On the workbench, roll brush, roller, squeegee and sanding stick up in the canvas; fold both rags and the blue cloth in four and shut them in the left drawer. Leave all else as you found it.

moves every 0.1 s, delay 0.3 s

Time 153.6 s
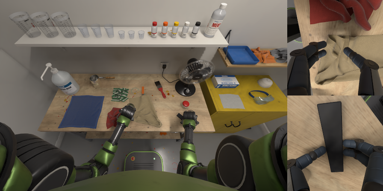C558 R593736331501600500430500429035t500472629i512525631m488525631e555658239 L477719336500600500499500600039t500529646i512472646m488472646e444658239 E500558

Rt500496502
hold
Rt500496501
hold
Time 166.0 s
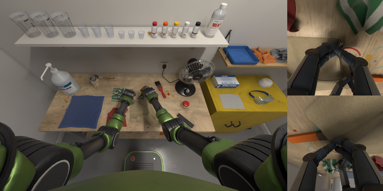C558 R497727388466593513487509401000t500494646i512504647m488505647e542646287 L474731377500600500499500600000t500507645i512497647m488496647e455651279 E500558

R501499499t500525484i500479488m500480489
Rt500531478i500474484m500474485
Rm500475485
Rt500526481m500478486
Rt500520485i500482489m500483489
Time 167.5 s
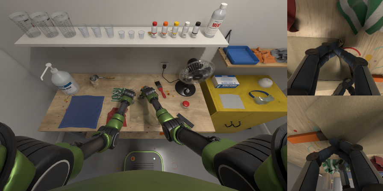C558 R497727388466593513487509401000t500505640i512495643m488496643e542646288 L474731377500600500499500600000t500507645i512497647m488496647e455651279 E500558

Rm500484490
Rt500517487
Ri500486491m500486491
hold
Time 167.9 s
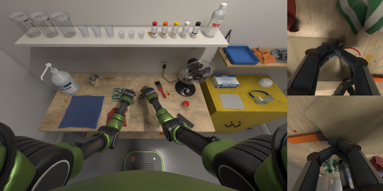C558 R497727388466593513487509401000t500508639i512492641m488492642e542646288 L474731377500600500499500600000t500507645i512497647m488496647e455651279 E500558

R500500499t500487506i500512505m500512505
R500501499
Rt500507496i500494498m500494498
Rt500517489i500485492m500486492
Rt500520486i500483490m500483490
hold
Ri500485490m500485490
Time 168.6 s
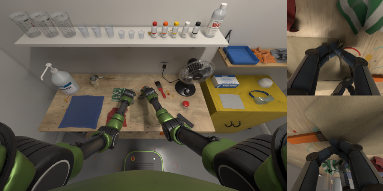C558 R497727388466593513487509401000t500505640i512494643m488495643e542646288 L474731377500600500499500600000t500507645i512497647m488496647e455651279 E500558

hold
hold
R500500499
hold
hold
R500500499
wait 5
R500500500
R500501500
hold
hold
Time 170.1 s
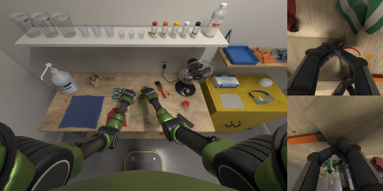C558 R497728388466593513487509401000t500508639i512492642m488492642e541646288 L474731377500600500499500600000t500507645i512497647m488496647e455651279 E500558

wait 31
R500499498
R500497497
R499495494
R499495490
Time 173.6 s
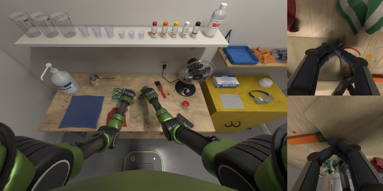C558 R497728389466593513487509401000t500508639i512492642m488492642e541646288 L474731377500600500499500600000t500507645i512497647m488496647e455651279 E500558

R499497488
R499502491
R499505495
R499504498
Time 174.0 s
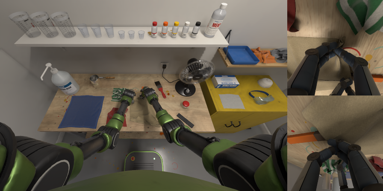C558 R497727386466593513487509401000t500508639i512492642m488492642e542647286 L474731377500600500499500600000t500507645i512497647m488496647e455651279 E500558

hold
hold
hold
R500500499
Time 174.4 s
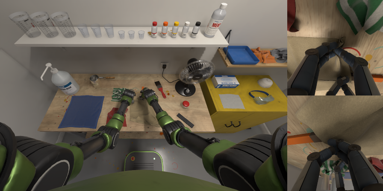C558 R496728385466593513487509401000t500508639i512492642m488492642e542648284 L474731377500600500499500600000t500507645i512497647m488496647e455651279 E500558

R500501500
hold
hold
Rt500516489i500487492m500487492
Rt500516488
Rt500518487i500486491m500486491
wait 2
R500501499
hold
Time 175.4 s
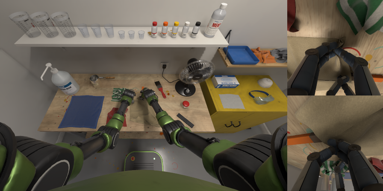C558 R496729385466593513487509401000t500508639i512491641m488492642e542648285 L474731377500600500499500600000t500507645i512497647m488496647e455651279 E500558

hold
R503501500
R506501501
R508501501
R509501501
R510501502
R510501502
R509502502t500517487
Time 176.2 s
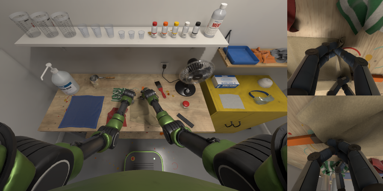C558 R497729385466593513488509401000t500508639i512491641m488492642e543648285 L475731378500600500499500600000t500507645i512497647m488496647e455651279 E500558

R508504501
R507506501
R507507501
R507508501500500500500
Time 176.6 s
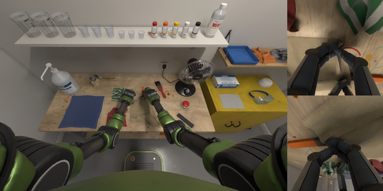C558 R501729386466593513488509401000t500508639i512491641m488492642e544648285 L475731378500600500499500600000t500507645i512497647m488496647e455651279 E500558

R508509501
R509509500
R511509500
R513509500t500515490
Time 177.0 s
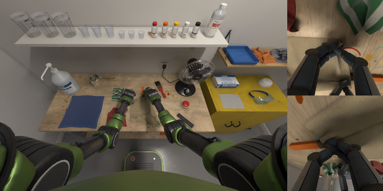C558 R502730388466593513487509401000t500509638i512491641m488492642e544648286 L475731378500600500499500600000t500507645i512497647m488496647e455651279 E500558

R515508501
R514506502t500515489
R511503503
R507501501
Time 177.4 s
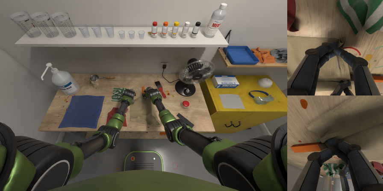C558 R504730389465593513487509401000t500510637i512491641m488492642e545647288 L475731378501600500499500600000t500507645i512497647m488496647e456651280 E500558

Rt500513490i500489493m500489493
Rt500516488i500487492m500487492
hold
Rt500512492i500490494m500490494
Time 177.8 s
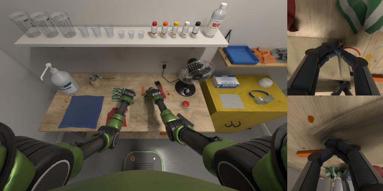C558 R509732389466593513488509401000t500509638i512491641m488491641e546647287 L474731377500600500499500600000t500507645i512497647m488496647e455651279 E500558

Rt500507496i500494497m500494497
Rt500504498i500496498m500496498
Rt500502499i500498499m500498499
Rt500503499
hold
hold
Rm500496498
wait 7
R505500501
R509500502
R513500504t500505497i500495498m500494497
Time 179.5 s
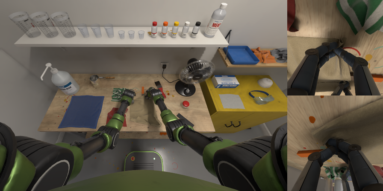C558 R509732389466593513488509401000t500508640i512492642m488494643e546647287 L474731377500600500499500600000t500507645i512497647m488496647e455651279 E500558

R514500504t500508495i500493496m500492495
R514500504t500510493i500490495m500490494
R514500504t500513491i500488493m500488493
R514500504t500515489i500487492m500486492
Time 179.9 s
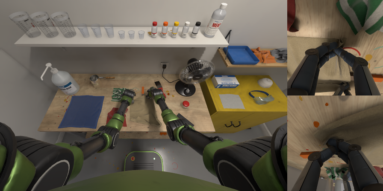C558 R512732390466593513487509401000t500508640i512493642m488494643e547647288 L475731377500600500499500600000t500507645i512497647m488496647e455651279 E500558

R514499504t500517487i500485490m500484490
R514499504
R513499504
R513499504
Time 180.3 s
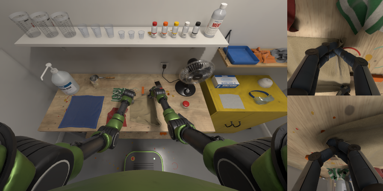C558 R517732392466593513488509401000t500510639i512491642m488492642e549647289 L474731377500600500499500600000t500507645i512497647m488496647e455651279 E500558

R514499503
R513499503
R513499503
hold
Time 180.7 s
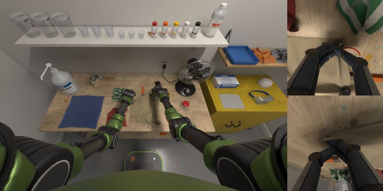C558 R521732393466593513487509401000t500510639i512491641m488492642e550646290 L474731377500600500499500600000t500507645i512497647m488496647e455651279 E500558

hold
hold
R500499499
hold
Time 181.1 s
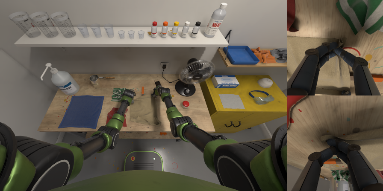C558 R526732394466593513487509401000t500510639i512491641m488492642e552646291 L474731377500600500499500600000t500507645i512497647m488496647e455651279 E500558

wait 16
R503499501500501500500
R506499502499503500500
R511499504498506501500
R514499504497508501500
R516499505497509501500
R516498505497508501500
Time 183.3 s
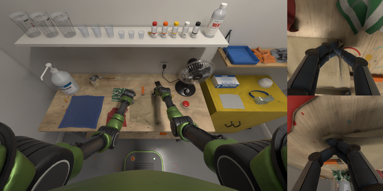C558 R527732395466593513485508401000t500510639i512491641m488492642e552646291 L474731377500600500499500600000t500507645i512497647m488496647e455651279 E500558

R515495505497507500500
R514491504498506499500
R511487504499505498500
R508485502499504497500t500512491i500489494m500489493
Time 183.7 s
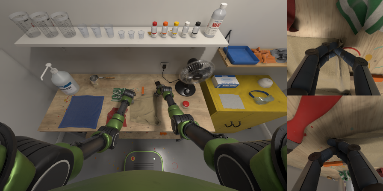C558 R533732397466593513476504403000t500510639i512491641m488492642e553644294 L474731377500600500499500600000t500507645i512497647m488496647e455651278 E500558

R505483502499503497500t500512492i500490494m500490494
R503483501499502497500t500514489i500488492m500487492
R502482500499502497500t500517487i500485490m500485490
R500482499499503497500
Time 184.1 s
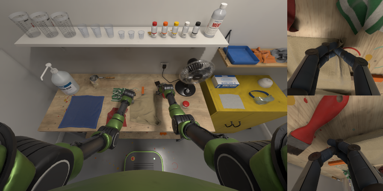C558 R536727398469594513470503405000t500509639i512491642m488492642e554644294 L474731377500600500499500600000t500507645i512497647m488496647e455651278 E500558

R499482499500503496500t500485507i500513505m500512505
R498482499500503496500m500512505
R497483499500502497500
R497485498500502498500t500488505
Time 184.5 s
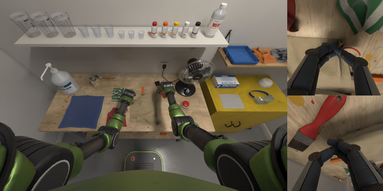C558 R537721399473595513467503406000t500510639i512491642m488492642e554645292 L474731377500600500499500600000t500507645i512497647m488496647e455651278 E500558

R497489498499501498500m500509504
R497492498t500487505i500509505
Rt500487505i500510505
hold
